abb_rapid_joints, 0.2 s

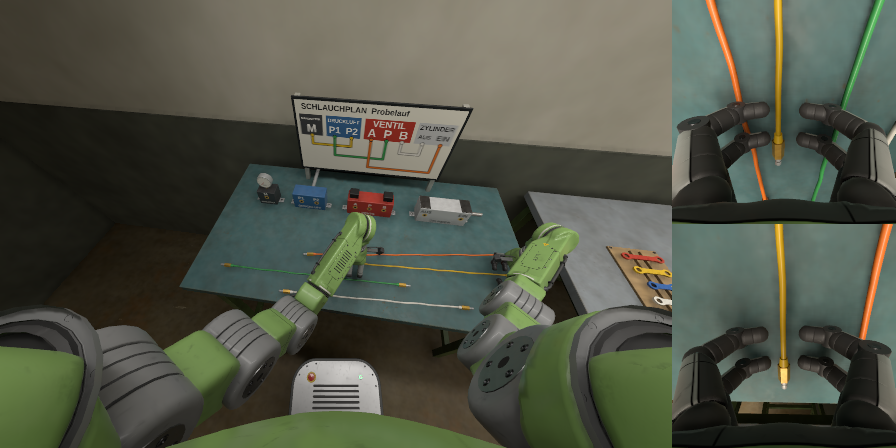R joints 49 30 18 42 145 108 101, 434 -603 -3, 0 0 -100, 100 -9 0, 30, tips 18 -23 130, 18 23 130, -18 23 130, -18 -23 130. L joints -34 27 -7 81 136 125 165, 475 -71 -3, 0 0 -100, -100 10 0, 29, tips 18 22 130, 18 -22 130, -18 -22 130, -18 22 130. Torso joints 817. Base. Head 0 54. Camera 106 -2 774, 59 0 -81, 0 -100 0
T_ROB_R: MoveAbsJ [48.9,29.5,17.8,42.2,145.2,108.4,101.2], vmax, fine, tool0;
T_ROB_R: g_MoveTo 29.5;
T_ROB_R: Set_thumb [18.4,-22.7,130.4];
T_ROB_R: Set_index [18.4,22.8,130.2];
T_ROB_R: Set_middle [-18.4,22.8,130.3];
T_ROB_R: Set_ring [-18.4,-22.7,130.2];
T_ROB_L: MoveAbsJ [-34.0,27.1,-7.0,80.6,136.3,125.2,164.7], vmax, fine, tool0;
T_ROB_L: g_MoveTo 28.5;
T_ROB_L: Set_thumb [18.4,22.2,130.1];
T_ROB_L: Set_index [18.4,-22.3,130.0];
T_ROB_L: Set_middle [-18.4,-22.5,129.9];
T_ROB_L: Set_ring [-18.4,22.0,129.8];
Set_torso [816.9];
Set_base [0.0,0.0,0.0];
Set_head [0.0,54.0];

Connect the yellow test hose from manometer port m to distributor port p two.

T_ROB_R: MoveAbsJ [49.0,29.9,17.3,41.8,145.4,107.9,101.4], vmax, fine, tool0;
T_ROB_R: g_MoveTo 30.0;
T_ROB_R: Set_thumb [18.4,-22.3,131.2];
T_ROB_R: Set_index [18.4,22.6,131.1];
T_ROB_R: Set_middle [-18.4,22.6,131.1];
T_ROB_R: Set_ring [-18.4,-22.6,131.1];
T_ROB_L: MoveAbsJ [-34.1,27.1,-7.2,80.2,136.7,124.4,165.2], vmax, fine, tool0;
T_ROB_L: g_MoveTo 30.4;
T_ROB_L: Set_thumb [18.4,23.2,131.1];
T_ROB_L: Set_index [18.4,-22.5,130.2];
T_ROB_L: Set_middle [-18.4,-22.5,130.2];
T_ROB_L: Set_ring [-18.4,22.5,130.2];
Set_head [-0.1,53.9];
